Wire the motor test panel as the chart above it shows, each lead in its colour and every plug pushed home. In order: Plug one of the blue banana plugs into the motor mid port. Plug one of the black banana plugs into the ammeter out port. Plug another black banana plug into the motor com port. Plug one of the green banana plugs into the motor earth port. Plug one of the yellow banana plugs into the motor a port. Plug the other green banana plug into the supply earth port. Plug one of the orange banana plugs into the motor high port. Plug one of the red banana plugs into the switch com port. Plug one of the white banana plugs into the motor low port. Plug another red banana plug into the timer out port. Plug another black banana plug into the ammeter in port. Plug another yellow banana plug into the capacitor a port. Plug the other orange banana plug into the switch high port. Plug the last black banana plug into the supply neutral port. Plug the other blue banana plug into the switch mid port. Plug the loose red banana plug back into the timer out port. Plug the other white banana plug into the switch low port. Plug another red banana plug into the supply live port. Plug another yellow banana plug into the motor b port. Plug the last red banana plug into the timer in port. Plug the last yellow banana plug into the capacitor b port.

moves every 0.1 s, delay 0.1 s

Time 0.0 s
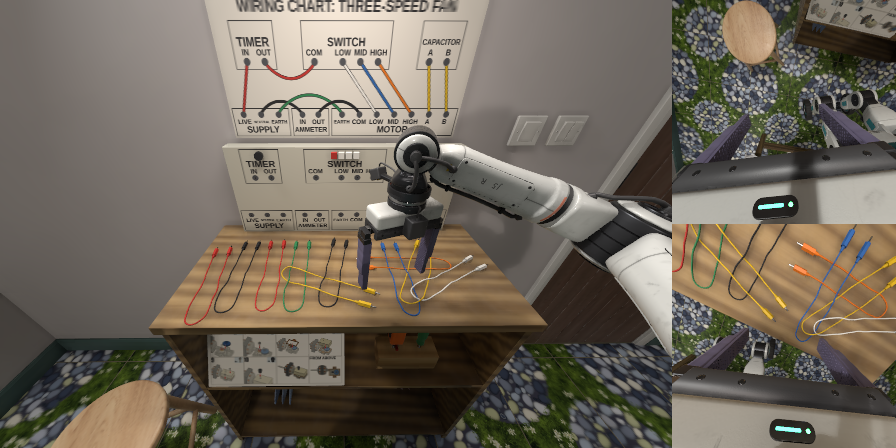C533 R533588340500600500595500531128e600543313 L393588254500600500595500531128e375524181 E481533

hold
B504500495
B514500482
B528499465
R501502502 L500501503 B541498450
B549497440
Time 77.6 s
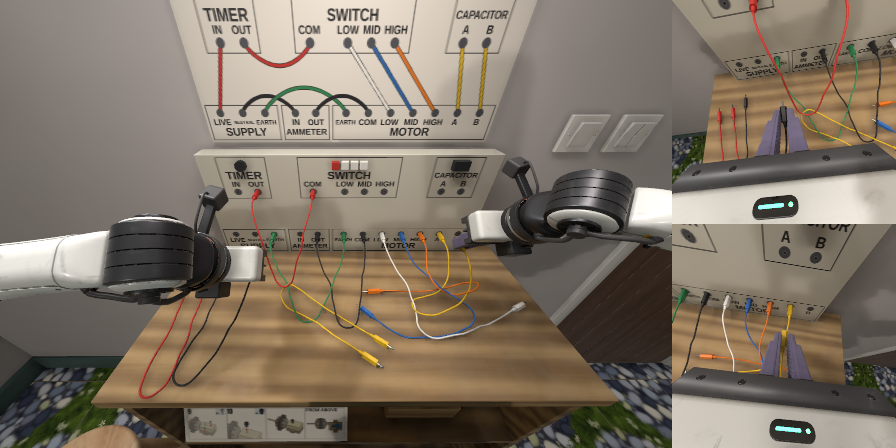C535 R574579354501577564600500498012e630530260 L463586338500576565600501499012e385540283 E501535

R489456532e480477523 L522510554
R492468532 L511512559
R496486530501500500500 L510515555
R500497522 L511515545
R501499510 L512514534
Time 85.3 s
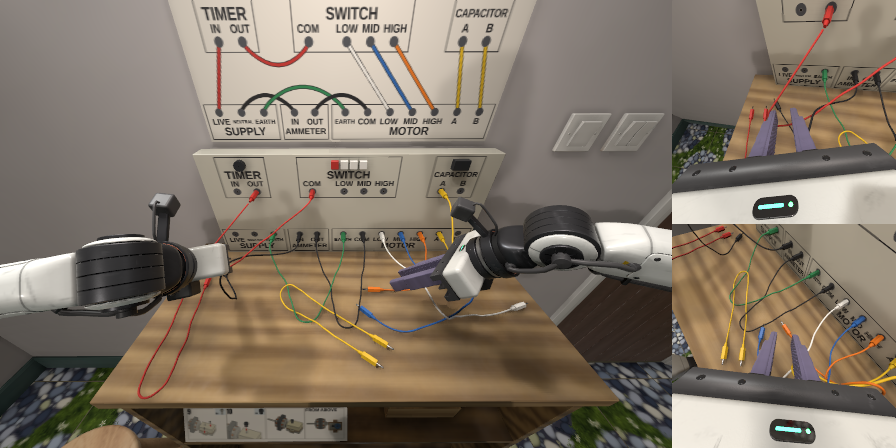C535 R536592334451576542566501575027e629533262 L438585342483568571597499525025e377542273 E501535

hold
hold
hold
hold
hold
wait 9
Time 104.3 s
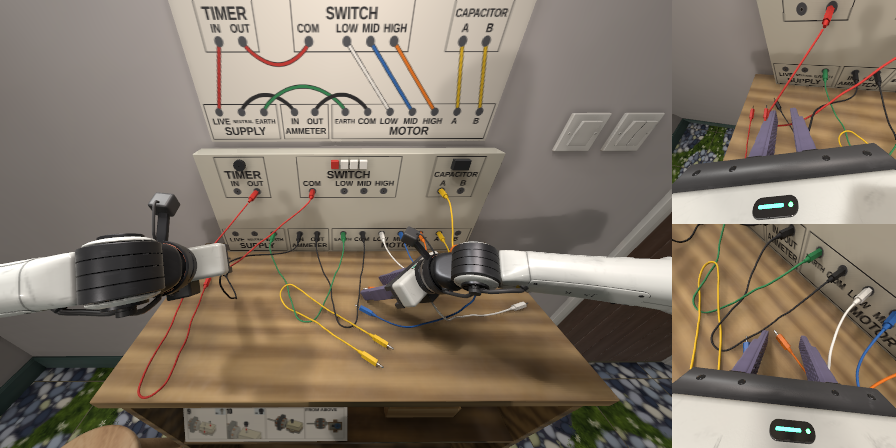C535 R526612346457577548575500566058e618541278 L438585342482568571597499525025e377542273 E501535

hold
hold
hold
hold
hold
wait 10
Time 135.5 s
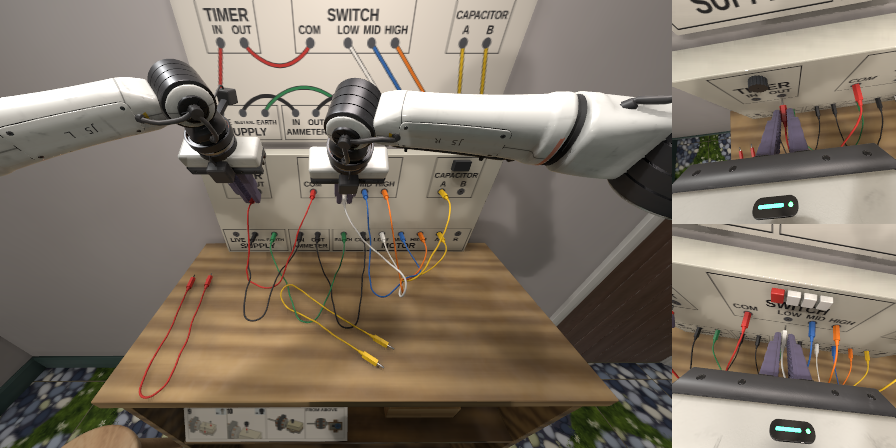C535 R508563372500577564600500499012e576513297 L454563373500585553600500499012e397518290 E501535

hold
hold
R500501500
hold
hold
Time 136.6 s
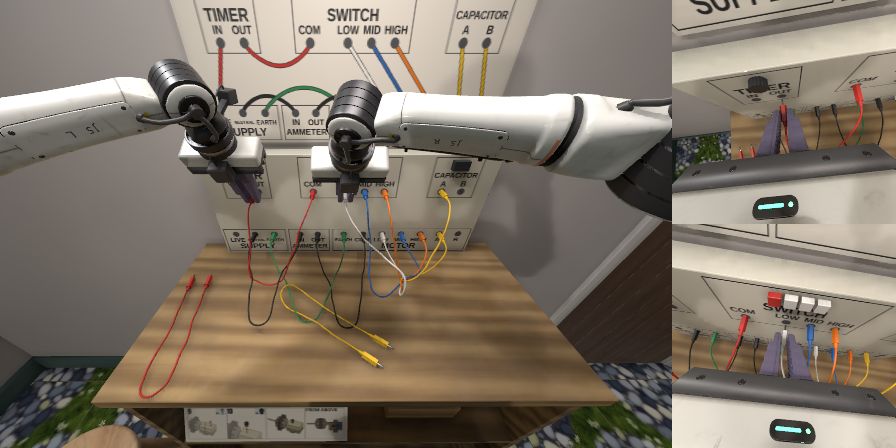C535 R509563374500577564600500499012e576514297 L454563374500585553600500499012e398518291 E501535

R500500508 L500500508
R500500505 L500500506
hold
hold
hold
R500501507 L500501507
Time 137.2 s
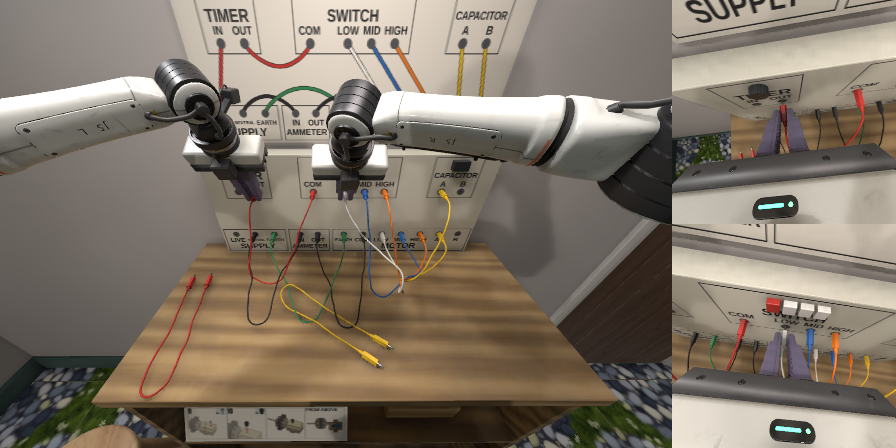C534 R509563376500577564600500499012e575514298 L454563376500585552600500499012e399519292 E501535

R500501512 L500501511
R500501514 L500501513
R500501513 L500501514
R501501510 L500501510
R501501504 L500501503
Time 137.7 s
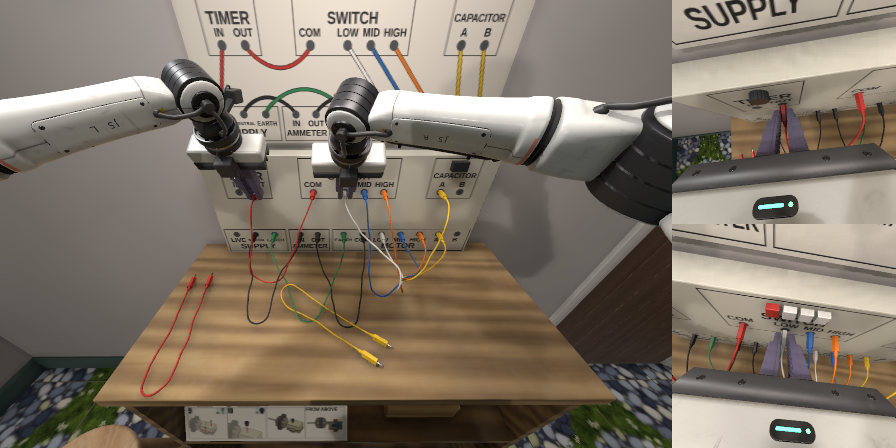C534 R509563379501578563600500499012e573515299 L454563379500586551600500499012e401519294 E501535

R500501502
hold
hold
R501500503500500500515 L500500503501500500515
hold
R500501503501500500500
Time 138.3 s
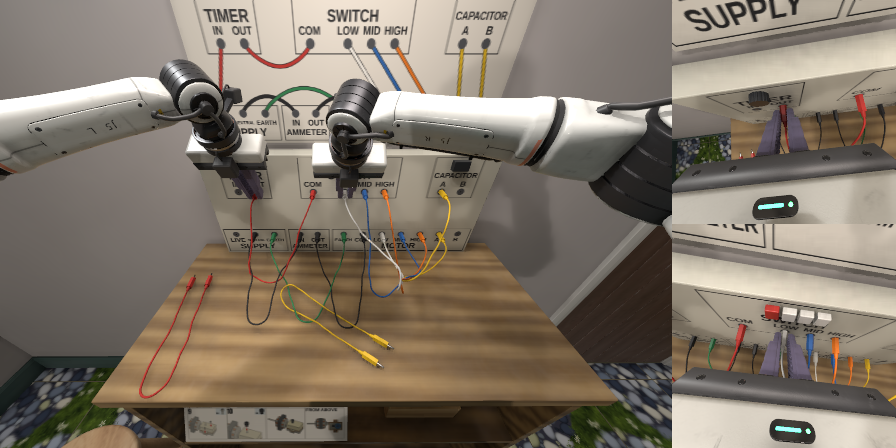C534 R509563379500577564600500499012e574515298 L454563379500585552600500499012e401519293 E501535

hold
R500501500
R500499499
R500494492 L500496493
R500486480 L500488481
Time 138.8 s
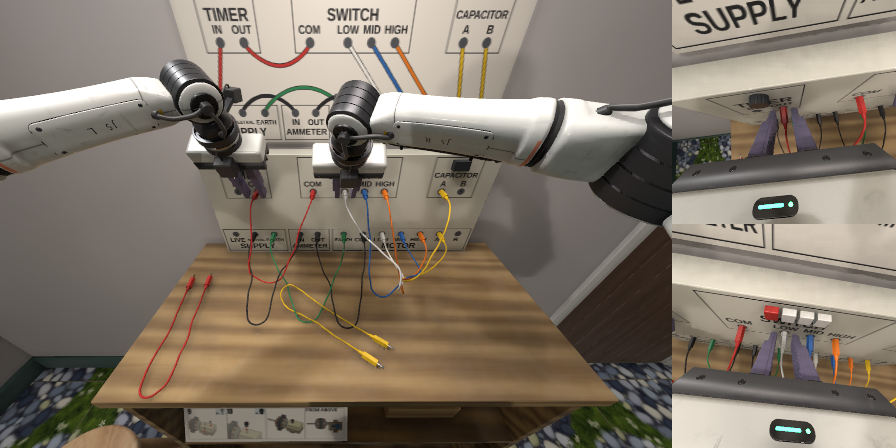C535 R509563379500576564600500499027e574514298 L454563379500585553600500499027e400519292 E501535

R504484465500501500500 L497485468
R509491453499503499500 L492488457
R514502447499507499500 L484499452500499500500
R518514445499512500500 L477511451501498499500
R518522452498519500500e498493497 L472524458502497500500
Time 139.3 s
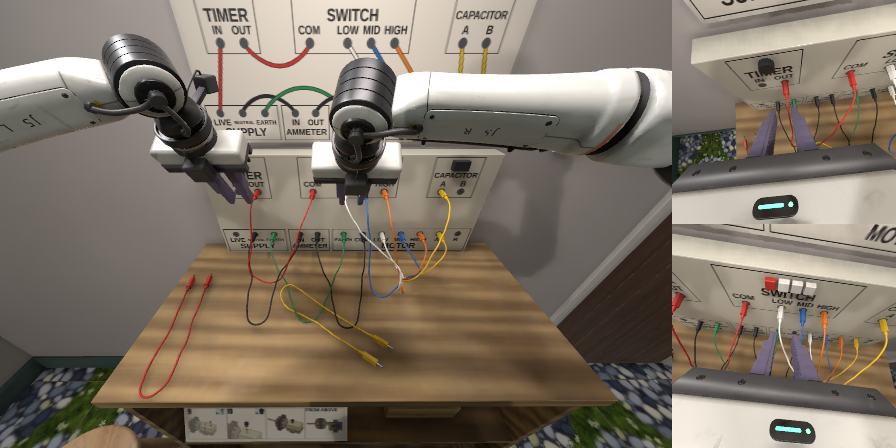C535 R512558359504576564600500494027e582508294 L450558361500584554600500500027e390517283 E501535

R513523466497525500500 L469537472502497500500
R507523478497529500500 L467548486503496500500e475522470
R505523484497530500500 L467552495504495500500
R504521485498530500500e463496503 L469551498504495501500
R503520485499530501500e462488497 L470550499504495501500
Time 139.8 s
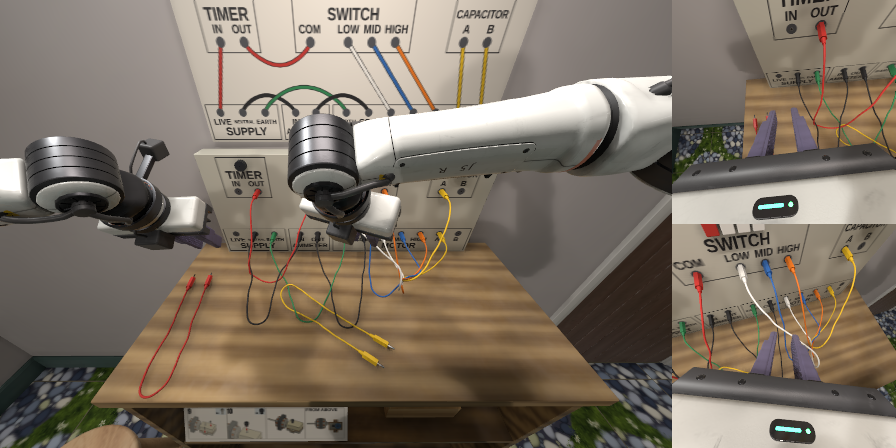C535 R518570341531579554587500450027e572508296 L434578348497580560600499507027e374529266 E501535

R502519484499529501500e465489495 L474543500504496500500
R502520484498529502500e470497497 L480533500503497500500
R502520485499529502500e475506501 L487521500
R502520485499529502500e477508501
R501520484499529502500e480509501
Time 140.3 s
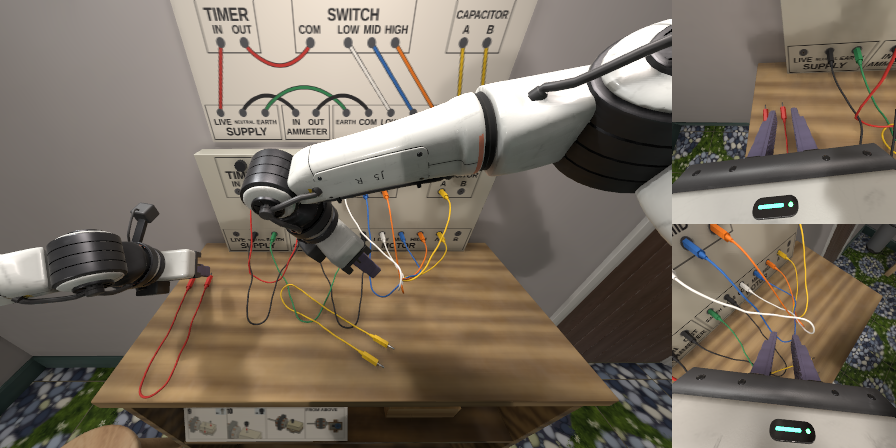C535 R520582332554581524541500409027e551506295 L421600348492577564599500513027e369537258 E501535

R500520484500529502500
R500520484500528502500
R499520484500528502500 L500500500
R498520484500528502500
R498519485500528502500
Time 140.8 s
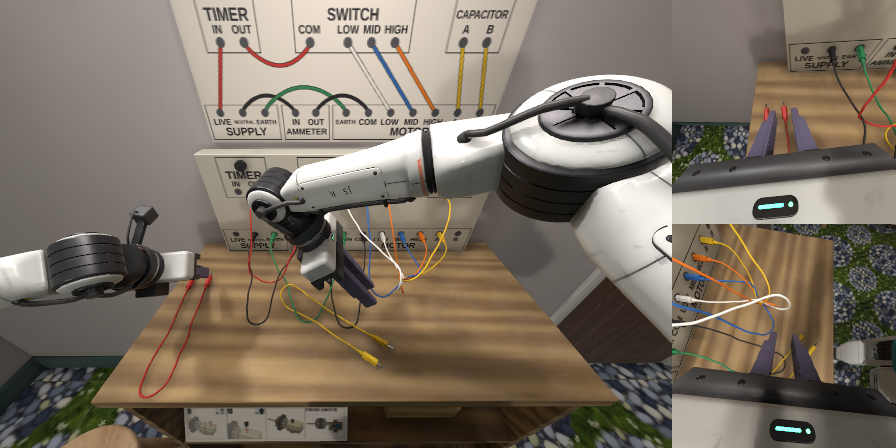C535 R519593323556583493487500401027e546515298 L421599348492576564599500513027e369537258 E501535

R498516487500525501500
R499513490500518501500
R499508494500511501500
hold
hold
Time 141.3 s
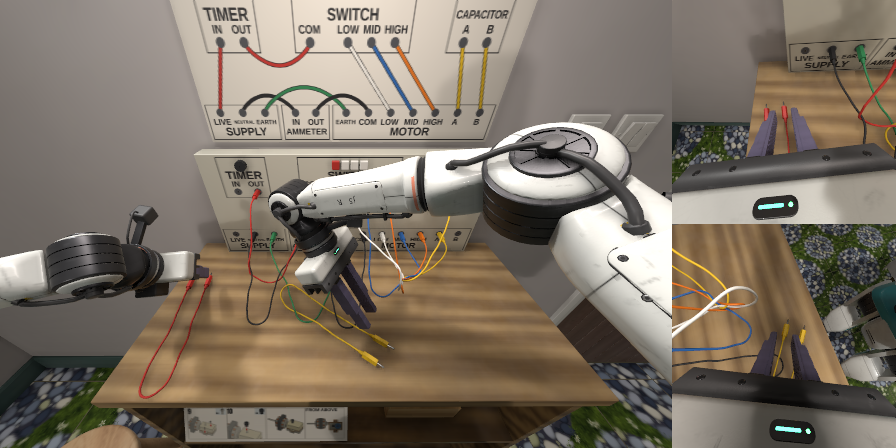C535 R518600318549584474454500411027e548521300 L421599348492577564599500513027e369537258 E501535

R500500500
hold
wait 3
R509514495500505500500 L499515508
R518528490501509500500 L498529516500500501500
R517531492500507500500 L498532514
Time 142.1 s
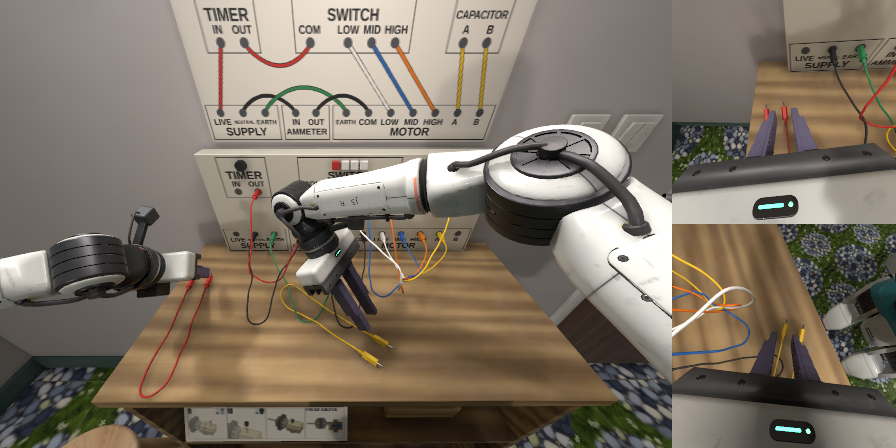C534 R521604316547584472449500414027e553523301 L421604351492577564599500513027e370539261 E501535

R510524495500503500500 L499525508
R503513497 L499514503
hold
R500501500
hold
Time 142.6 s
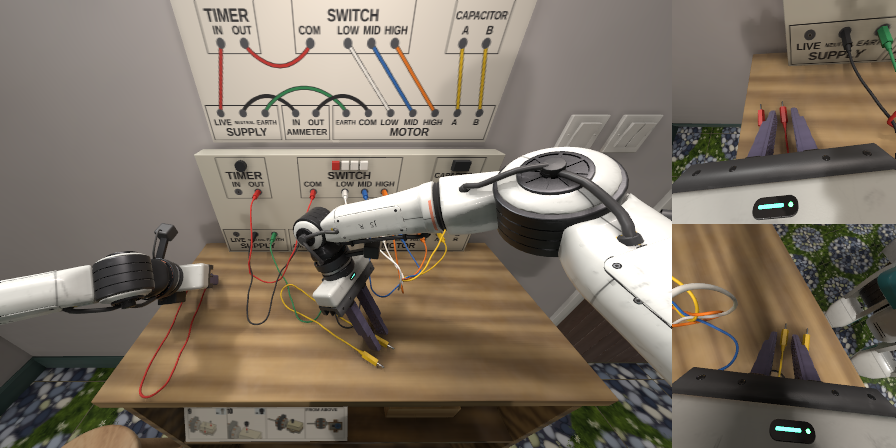C534 R525613314546584470445500416027e554526302 L420612354491576564599500513027e371541264 E501535

hold
R500501500500500500473 L500502500500500500473
hold
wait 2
L499502500
hold
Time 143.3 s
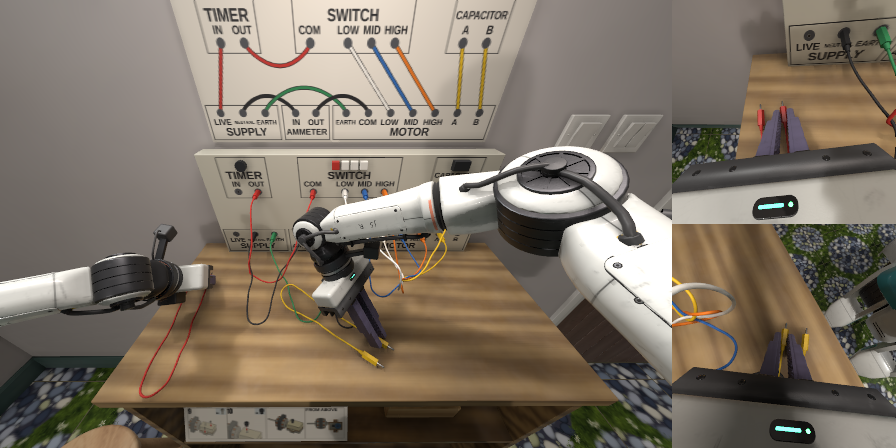C534 R525613314546584470445500416012e555526302 L420612354492576565599500513012e371541263 E501535

R503493501500498500500 L499493499
R506478501500495500500 L500478496
R509463500500492500500e510471494 L507462501500502500500
R511454499500490500500 L515456511500505500500
R512451501499487499500 L522464526500508500500
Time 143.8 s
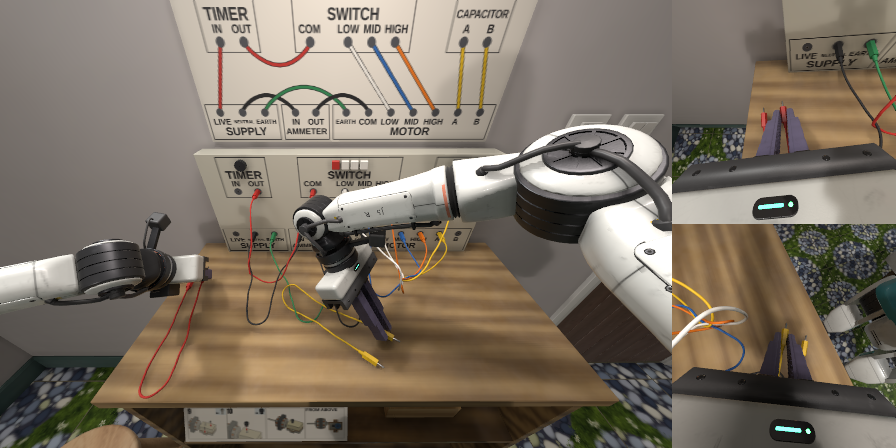C534 R528601314548584475453501412012e559515299 L422601354493576565599500511012e371537263 E501535

R512450505498482499500 L526481540500509500500
R511451509499477498500e502463483 L521497542500507500500
R510455512499473497500e496457477 L510509534e516498523
R508457513499471496500e498461476 L501511521501501500500
R507458514500471497500e506470479 L499506509
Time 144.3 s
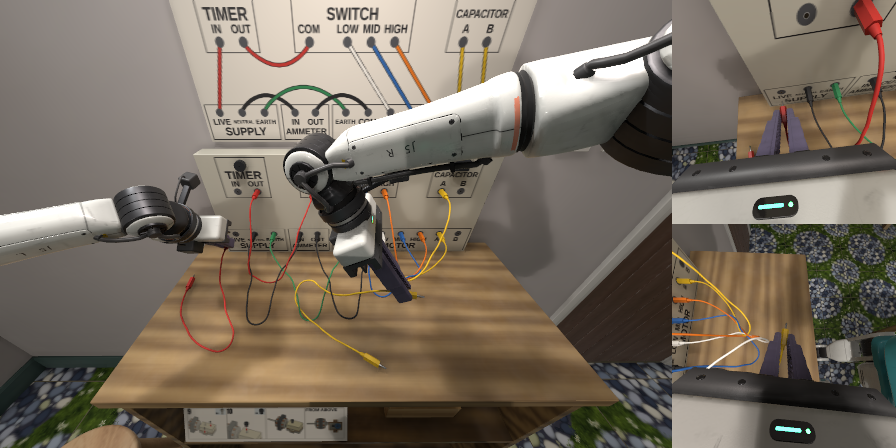C535 R534575318556582496493500400012e561495289 L432596373500577564600500500012e380534277 E501535

R508459515501471497500e511471477
R507459514501471497500e513471474
R505458513501471496500e517475476
R504459512501471496500e522481478 L499500500
R504459509503472495500
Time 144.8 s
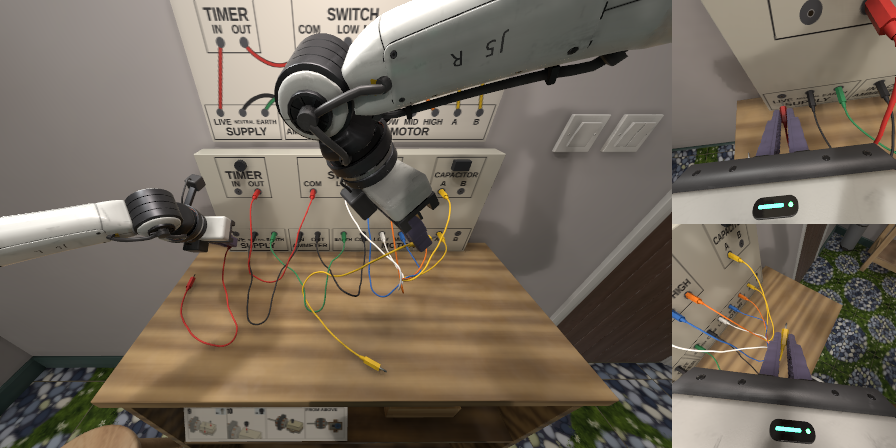C535 R537554325555579526543500410012e567483279 L432597374500576565600500499012e380535277 E501535

R502459507504472495500
R500458506505472495500
R500458504506472495500
R499458503507472495500
R498458502507472496500
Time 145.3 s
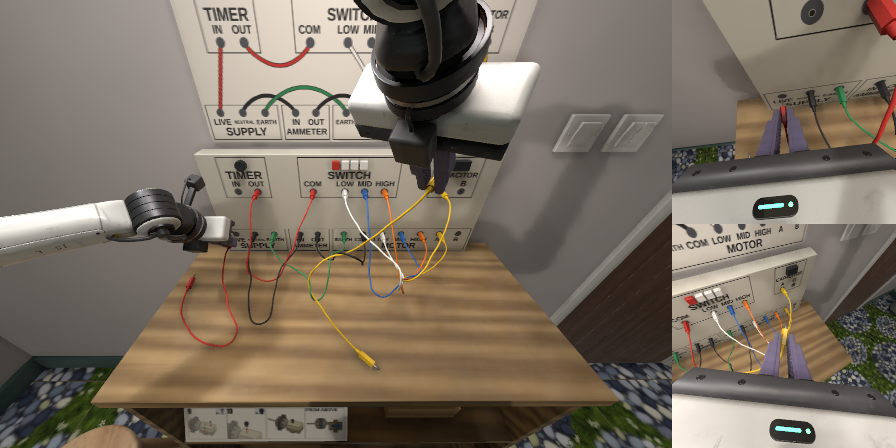C535 R538531329538571559584500445012e583477266 L432597374500576565600500499012e380535277 E501535

R498459501507472497500
R497461501508473498500
R497465501507477499500
R498473500505482500500
R498483500504489500500
